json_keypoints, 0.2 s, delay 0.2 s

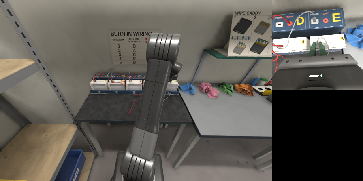R 689 -221 146, 59 1 -81, 4 -100 1, 11. Base. Head 3 38. Camera -82 4 623, 79 4 -62, 5 -100 0
{"arm": {"points": [617.8, -221.8, 242.3, 688.4, -205.2, 145.4, 689.4, -235.9, 145.8]}, "base": [0.0, 0.0, 0.000], "head": [0.052, 0.662]}

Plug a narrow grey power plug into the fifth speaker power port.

{"arm": {"points": [618.1, -221.9, 230.1, 688.8, -210.8, 133.3, 689.5, -230.9, 133.6]}, "base": [0.0, 0.1, 0.000]}
